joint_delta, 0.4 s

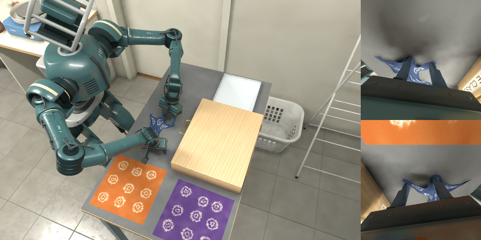R joints 97 39 -117 102 -73 54 -51, 428 -109 15, -8 31 -95, -97 -26 0, 61. L joints 77 34 -91 103 -90 70 -41, 409 53 15, -10 -30 -95, 95 -31 0, 46. Torso joints 351. Base. Camera 827 -661 1091, -27 55 -79, 92 38 -5

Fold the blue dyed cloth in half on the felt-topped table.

R478494492484493482505504 L483497490487481483523507 T497 B500500500
